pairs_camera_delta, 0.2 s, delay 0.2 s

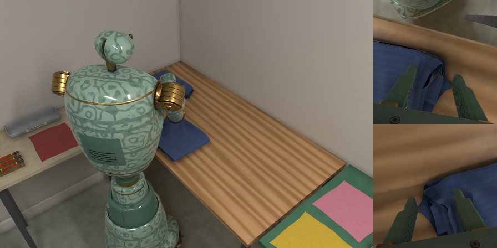R -79 -81 1971, 13 80 59, 62 40 -68, 50. L -249 9 1869, 12 80 59, -62 -41 67, 50. Base. Camera 1245, -2 -77 -64

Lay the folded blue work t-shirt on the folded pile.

R: position x=+1 y=+23 z=+18 rotation rx=+0.2 ry=+0.0 rz=-0.1 | L: position x=+2 y=+24 z=+16 rotation rx=+0.0 ry=+0.0 rz=-0.1 | base forward=+0 left=+0 turn_left=+0.0
